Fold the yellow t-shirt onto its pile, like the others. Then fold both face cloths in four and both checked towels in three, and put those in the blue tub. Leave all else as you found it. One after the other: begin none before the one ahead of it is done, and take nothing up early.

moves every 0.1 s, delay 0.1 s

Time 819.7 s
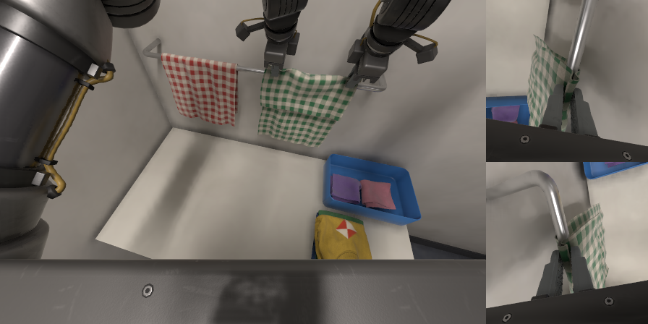C556 R577572366511591541476542413011e616497301 L526572379511591541524458587011e469505315 E500556

hold
hold
hold
hold
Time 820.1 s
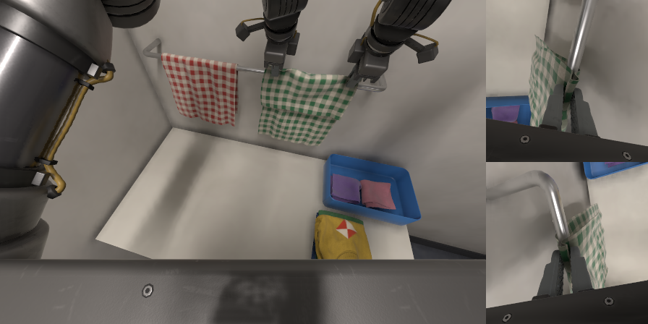C556 R577572366511591541476542413011e616497301 L526572379511591541524458587011e469505315 E500556

hold
hold
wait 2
R500502501500500500494 L500501501500500500494
R500502500500500500494 L500501501500500500494
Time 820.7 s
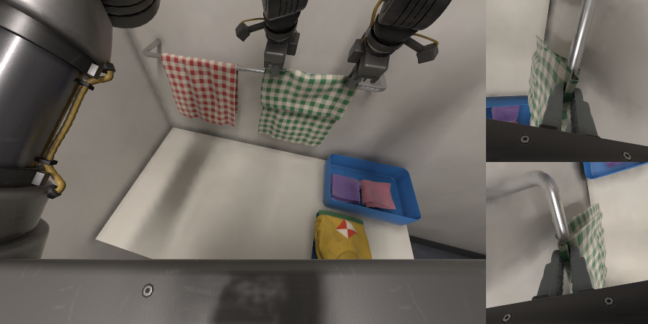C556 R577572366511591541476542413011e616497301 L526572379511591541524458587011e469505315 E500556

R500501500500500499495 L500501501500500500494
L500501501500500500495
hold
L500503501
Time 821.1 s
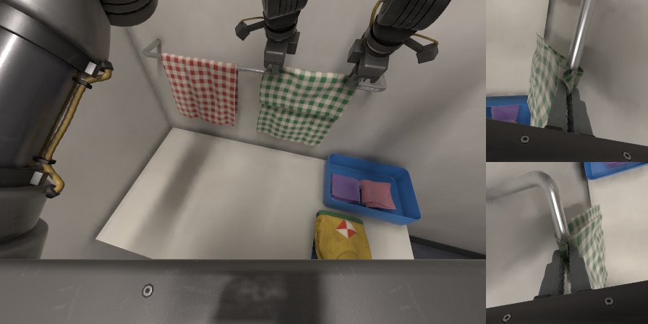C556 R577572365512590541476543413009e615497301 L526571379511590541524457587004e469505314 E500556

R500501501 L500502501
R500501500
R500500500 L500502500
L500501499
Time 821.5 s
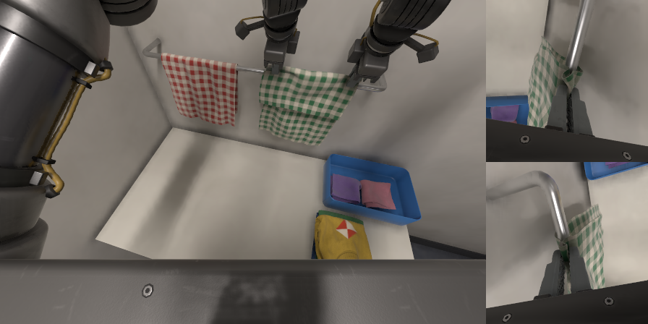C556 R577572365512590541476543413009e615497300 L526571379511590542524457587004e469505314 E500556

hold
R500499499 L500501499
hold
L500500499
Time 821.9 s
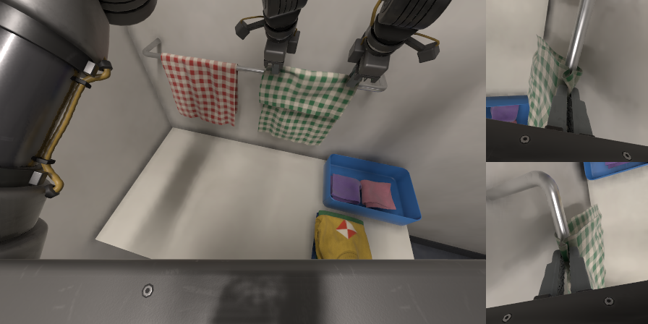C556 R577571365512590541476543413009e615497300 L526571379511590541524457587004e468505314 E500556

hold
hold
hold
hold
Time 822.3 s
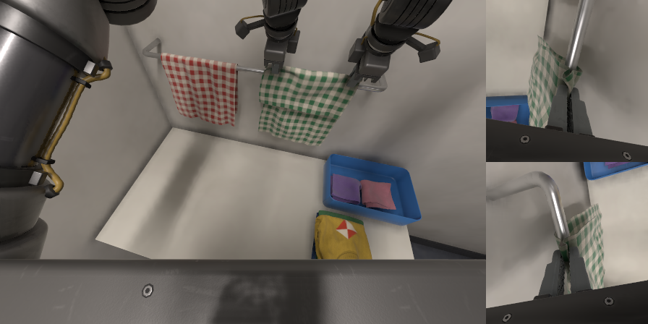C556 R577571365512590541476543413009e615497300 L526571379511590541524457587003e469505314 E500556

hold
R499499499
hold
hold
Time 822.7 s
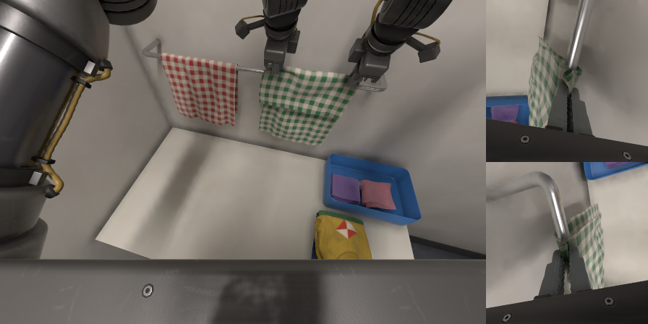C556 R577571365512590541476543413009e615497300 L526571379511590541524457587004e469505314 E500556

hold
hold
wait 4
R500497499 L499499498
R500495498500500501500 L499497497
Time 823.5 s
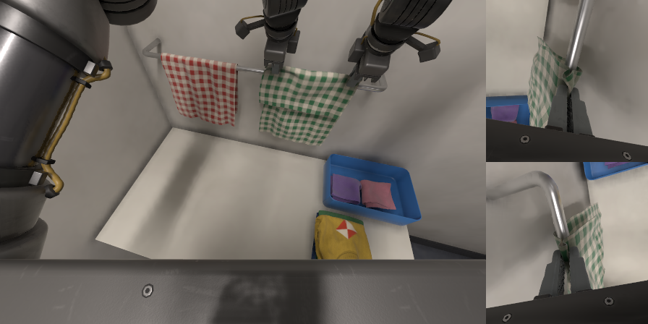C556 R577571365512590541476543413009e615496300 L526571379511590541524457587004e468504314 E500556

R500493498e499492494 L499494496
R499491497e496488493 L499491495
R498490495e496488493 L498490495
R498490495e497490492 L498490494499500500500
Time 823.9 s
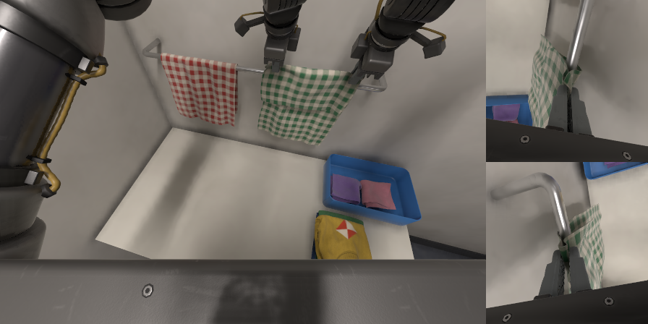C556 R576568364511591541476542413009e614492297 L526568378511590541524457587003e467502313 E500556

R498489495e498491493 L498490494
R499490494e499493494 L499490494
R499491494 L499490494
R499492494 L498492494
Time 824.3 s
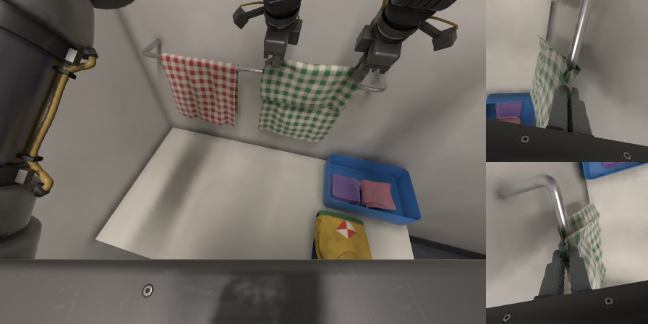C556 R576564361511591541476542413009e614489294 L525564375511591540524458588003e467499311 E500556

R498494495 L498494496
R498496496 L498496497
L499497498
hold
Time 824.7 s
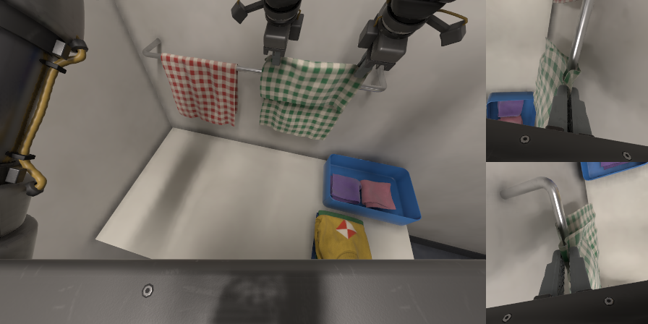C556 R575561360511591541476542413009e614488293 L525562373511591540524458588003e466498311 E500556

hold
hold
hold
hold
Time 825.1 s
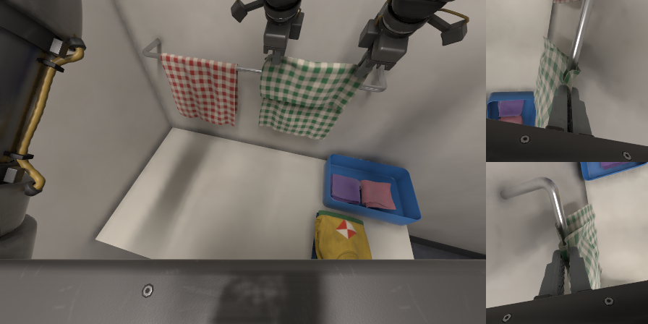C556 R575561360511591541476542413009e614488293 L525561373511591540524458588003e466498311 E500556

hold
hold
hold
hold
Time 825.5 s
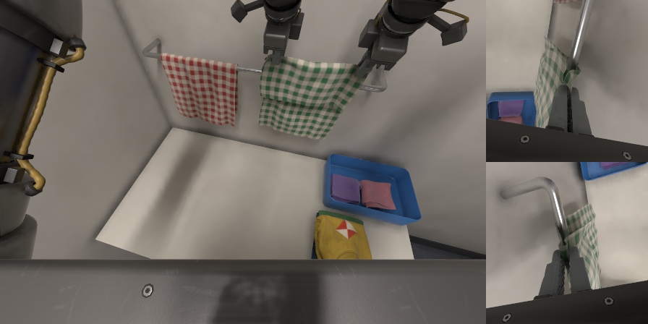C556 R575561360511591541476542413009e614488293 L525561373511591540524458588003e466498311 E500556

hold
hold
hold
hold
hold
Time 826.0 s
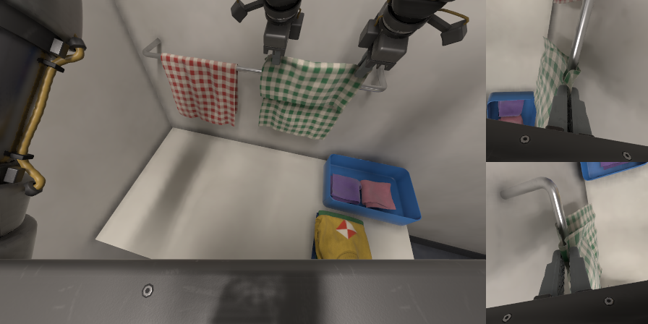C556 R575561360511591541476542413009e614488293 L525562373511591540524458588003e466498311 E500556

hold
hold
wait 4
R499495496 L498496496
R499491491 L497492492
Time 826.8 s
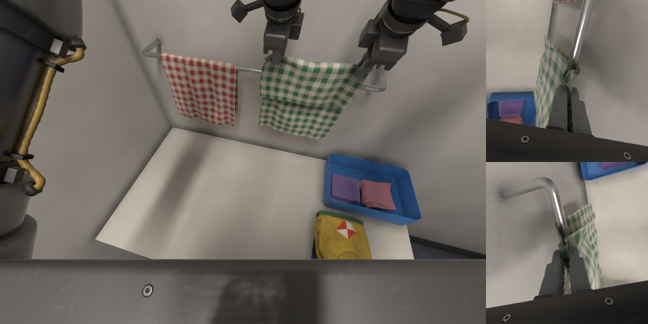C556 R575561359511591541476542413009e614488292 L525561373511591540524458588003e465497310 E500556

R497486486 L495486487
R496483482e497485484 L494483483
R495481478e495480478 L492481479
R494481475499500500500e497482478 L491481477e485479487
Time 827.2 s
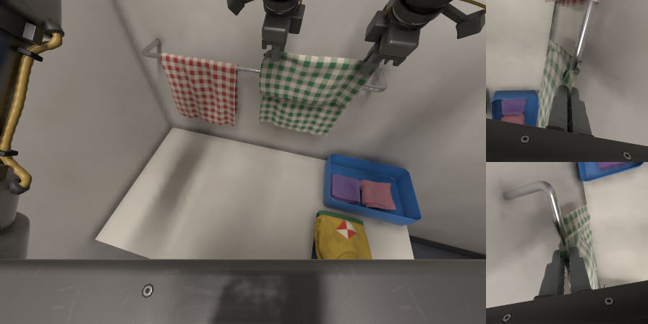C556 R574555353511590541476543413009e613482286 L522555367511591540524458588003e460492308 E500556

R494482474 L491482476e486476483
R494484474 L492485475500500500500e486480486
R494487474 L493486474
R493488474 L493487474e487483486
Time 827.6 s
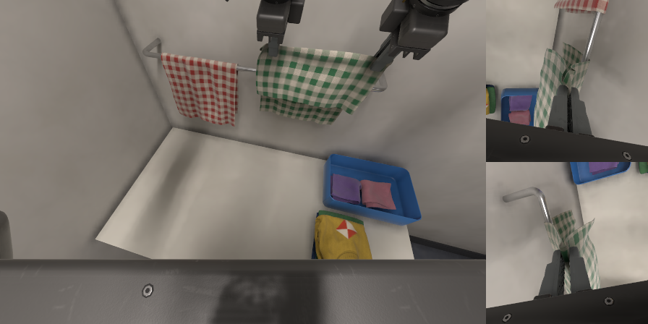C556 R572548342511591541476542413009e614477278 L519548357511590541524457587003e454483302 E500556

R492489473 L492489473e487481482
R491489471 L491490471e487483484
R492491472 L491491472
R493493475 L492493475
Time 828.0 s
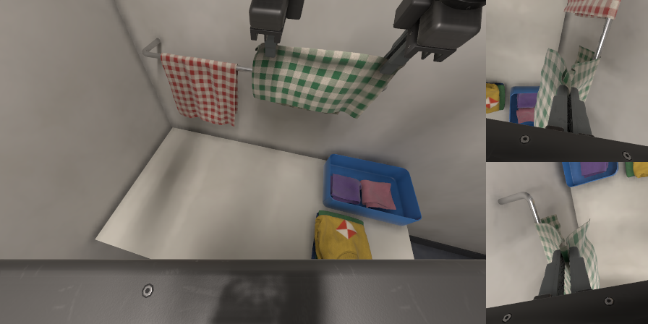C556 R568543330511591541476542413009e614473270 L516543345511590541524457587003e448476295 E500556

R495496481 L494495481
R497498488 L496498488
R499500494 L498500495
L500500499
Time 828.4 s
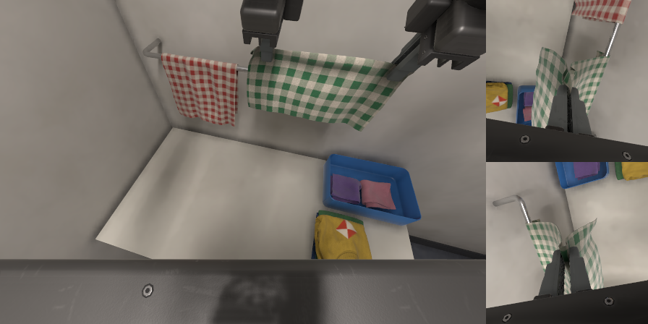C556 R566541323511591541476542413009e614472267 L514542337511591541524457587003e446474294 E500556

R500500500
hold
hold
hold
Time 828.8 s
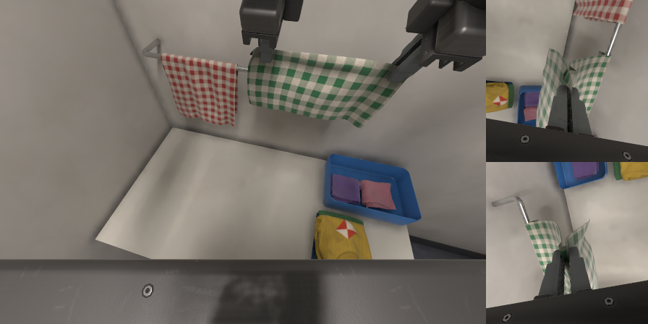C556 R566541322511591540476542412009e614472267 L514542337511591541524458587003e446474293 E500556

hold
hold
B492500500
B477500500
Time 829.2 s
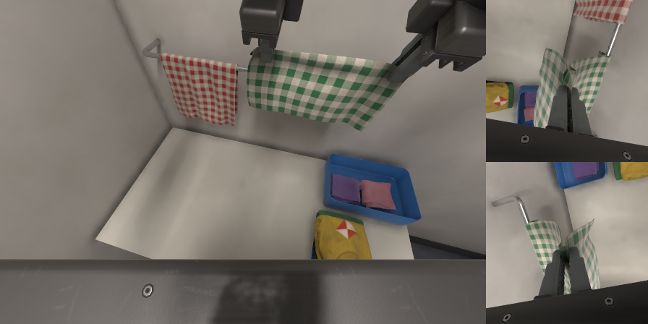C556 R566541322511591540476542412009e614472266 L514542337511591541524458587003e446474292 E500556

B462500500
B455500500
B455500500
B463500500
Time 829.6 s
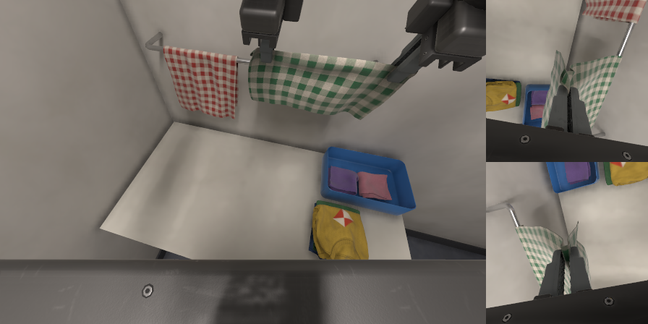C556 R566541323511591540476542412009e614472265 L514542337511591541524458587003e446474291 E500556

B477500500
hold
hold
hold
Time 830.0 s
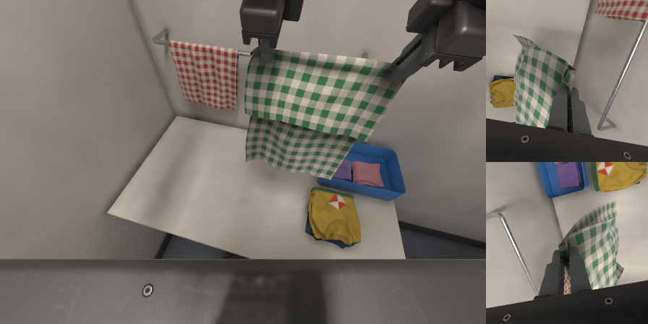C556 R566541323511591541476542413009e614472268 L514541337511590541524457587003e446474295 E500556

hold
hold
hold
hold
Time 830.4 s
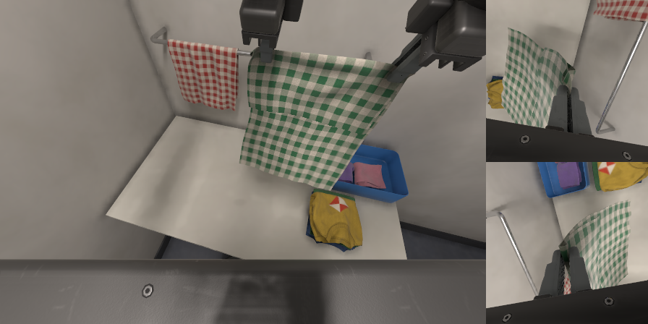C556 R566541323511591540476542412009e614472267 L514541337511591541524458587003e446474294 E500556

hold
hold
hold
hold
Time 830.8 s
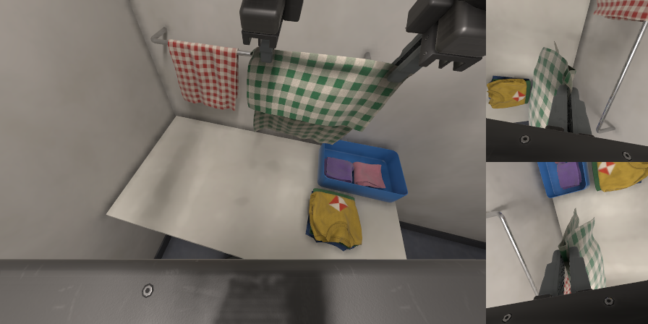C556 R566542322511591540476541412009e614472266 L514542337511591540524458588003e446474293 E500556

hold
hold
hold
hold
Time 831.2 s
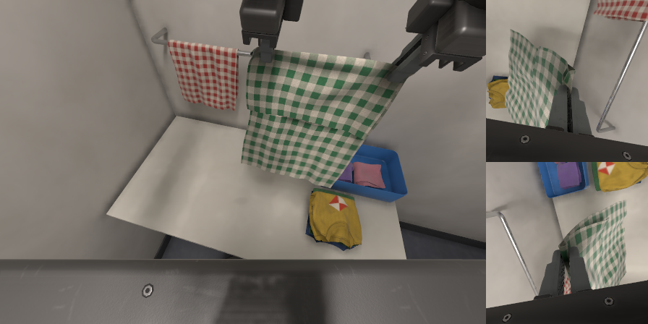C556 R566541323511591540476542413009e614472267 L514541337511591541524458587003e446474294 E500556

hold
hold
hold
hold
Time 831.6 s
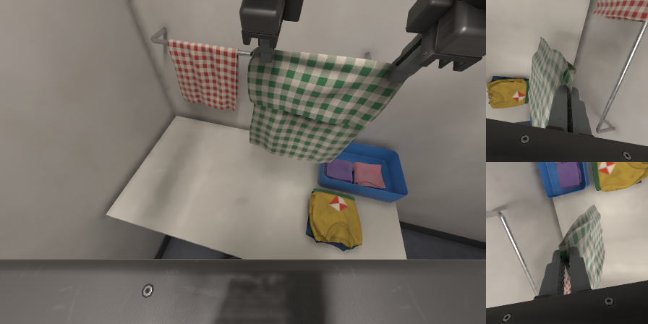C556 R566541322511591540476542412009e614472267 L514542337511591541524458587003e446474293 E500556

hold
hold
hold
hold
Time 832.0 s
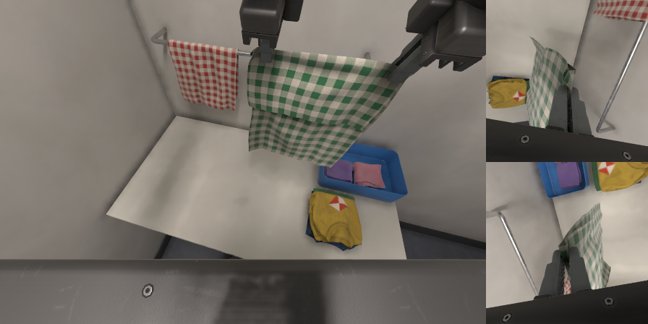C556 R566541322511591540476542412009e614472267 L514542337511591541524458587003e446474293 E500556

hold
hold
hold
hold
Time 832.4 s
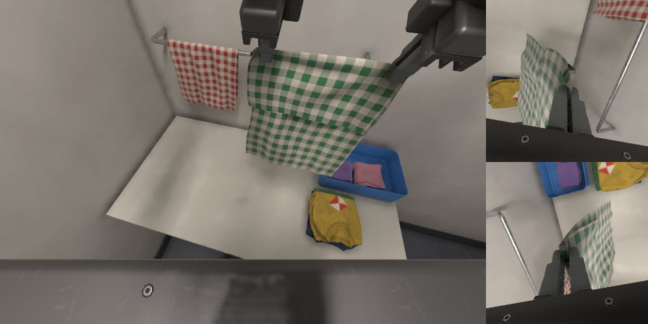C556 R566541322511591540476542412009e614472267 L514542337511591541524458587003e446474294 E500556

hold
hold
hold
hold
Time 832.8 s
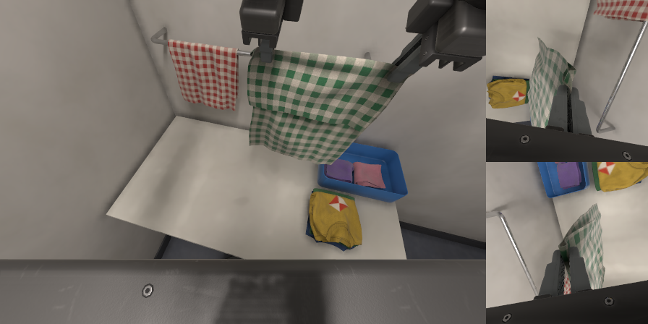C556 R566541322511591540476542412009e614472267 L514542337511591541524458587003e446474293 E500556

hold
hold
hold
hold
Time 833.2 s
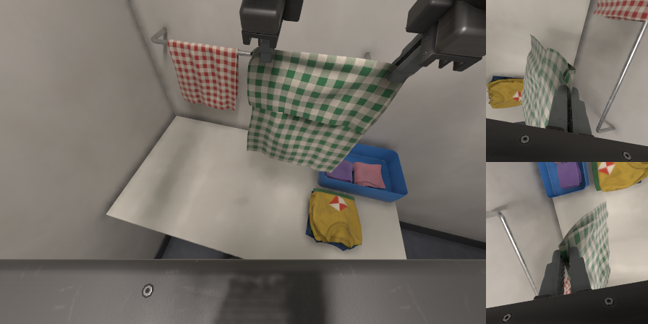C556 R566541322511591540476542412009e614472267 L514542337511591541524458587003e446474294 E500556

hold
hold
hold
hold
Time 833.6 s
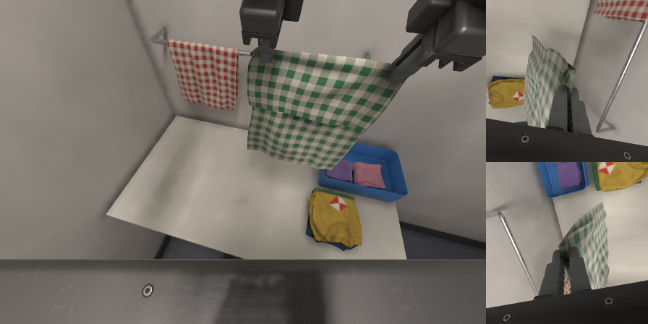C556 R566541322511591540476542412009e614472267 L514542337511591541524458587003e446474294 E500556

hold
hold
hold
hold
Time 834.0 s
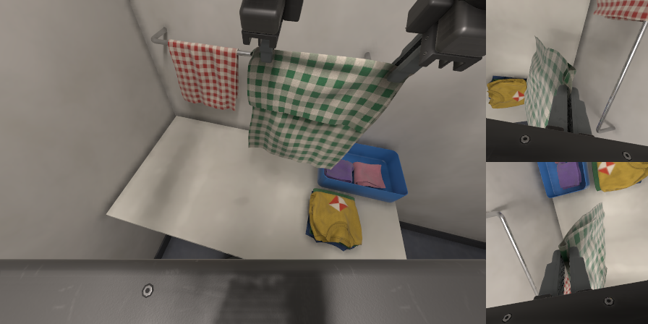C556 R566541322511591540476542412009e614472267 L514542337511591541524458587003e446474294 E500556

hold
hold
hold
hold
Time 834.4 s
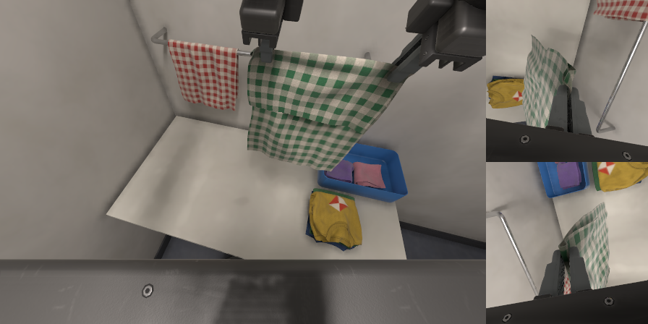C556 R566541322511591540476542412009e614472267 L514542337511591541524458587003e446474294 E500556

hold
hold
hold
hold
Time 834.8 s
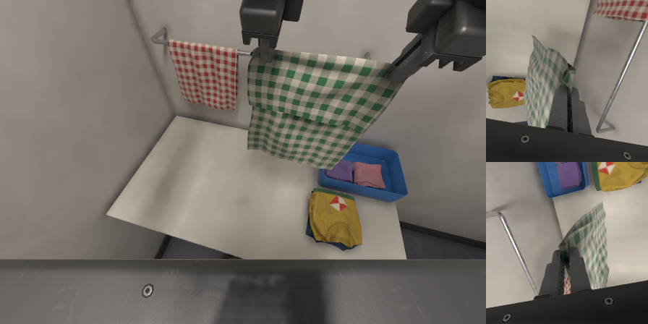C556 R566541322511591540476542412009e614472267 L514542337511591541524458587003e446474294 E500556

hold
hold
hold
B500500497
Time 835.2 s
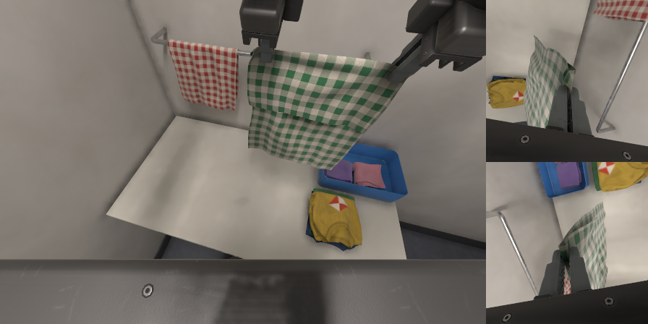C556 R566541322511591540476542412009e614472267 L514542337511591541524458587003e446474294 E500556

B500500488
B500500476
L502500499 B500500463
B500500452
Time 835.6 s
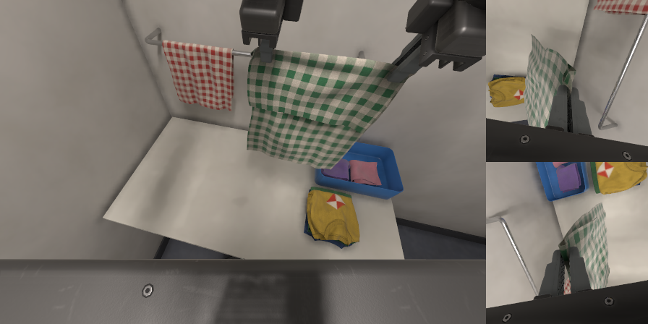C556 R566541322511591540476542412009e615472265 L514542337512591541524458587003e448474294 E500556

R503500498 B500500442
L502499499 B500500434
B500500428
B500500426
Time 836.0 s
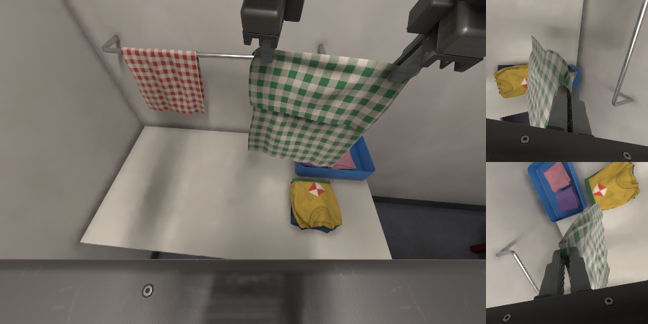C556 R566541322511591540476542412009e615472263 L514542337511591541524458587003e448474295 E500556

B500500424
B500500425
B500500429
B500500433
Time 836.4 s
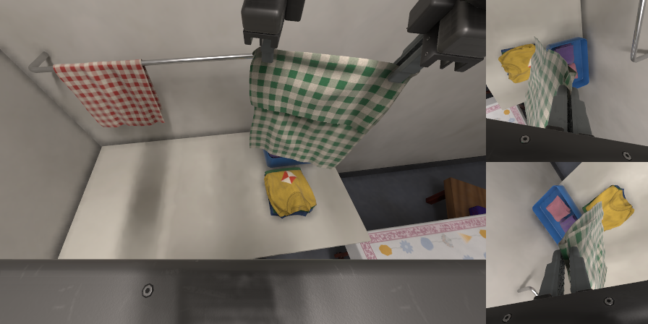C556 R566541322511591540476542412009e615472263 L514542337511591541524458587003e448474295 E500556

B500500442
B500500451
B500500462
B500500474
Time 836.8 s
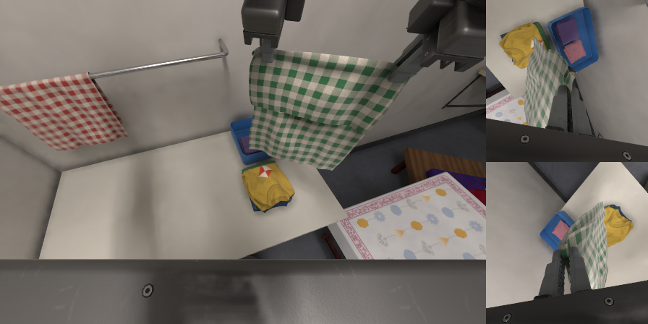C556 R566541322511591540476542412009e614472265 L514542337511591541524458587003e447474294 E500556

R498500501 L497500501 B500500487
B505500497
R498499501 B518500501
R498500503 B534500500
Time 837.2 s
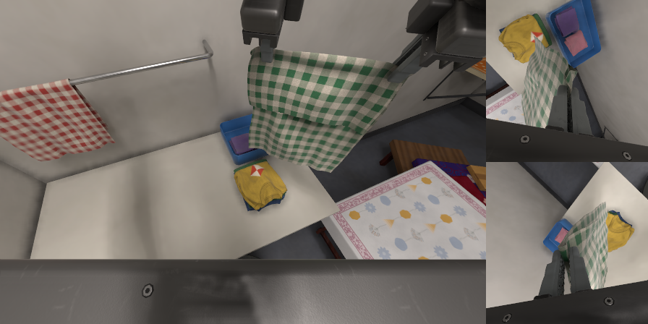C556 R566541323511591541476542413009e614472270 L514541337511591541524457587003e446474296 E500556

B544500500
B545500500
B538500500
B525500500
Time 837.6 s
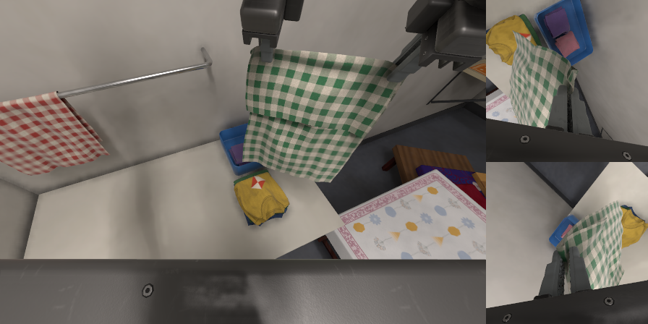C556 R566542322511591540476541412009e614472267 L514542337511591540524458588003e446474293 E500556

hold
hold
hold
hold
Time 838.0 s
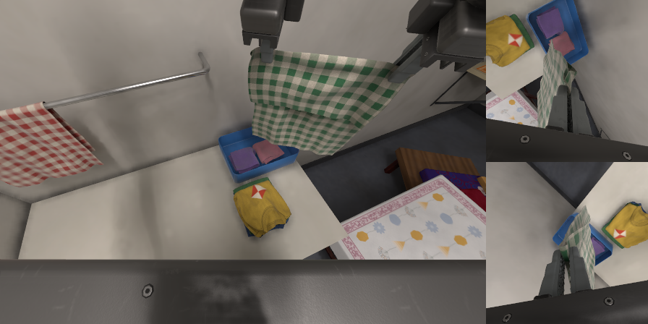C556 R566541322511591540476542412009e614472266 L514541337511591541524458587003e446474293 E500556

hold
hold
hold
R500499498 L499499498
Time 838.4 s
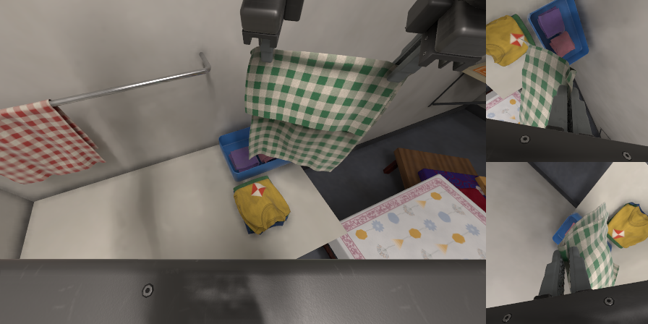C556 R566542322511591540476541412009e614472266 L514542337511591540524458588003e446474292 E500556

hold
hold
hold
hold
